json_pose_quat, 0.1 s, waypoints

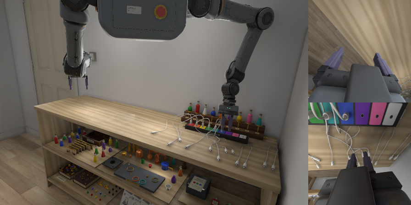R -8 -453 92, -25 13 -96, -51 -86 1, 23. L 544 347 206, 0 0 -100, 0 -100 0, 94. Base. Camera -800 120 479, 94 -22 -28, -21 -98 3
{"right": {"position": [-0.008, -0.453, 0.092], "rotation": [0.031, -0.954, 0.263, 0.139], "gripper": 0.023}, "left": {"position": [0.544, 0.347, 0.206], "rotation": [0.000, -1.000, 0.000, 0.000], "gripper": 0.094}, "base": [0.000, 0.000, 0.000]}

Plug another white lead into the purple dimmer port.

{"right": {"position": [-0.039, -0.439, 0.078], "rotation": [0.060, -0.933, 0.253, 0.251]}}
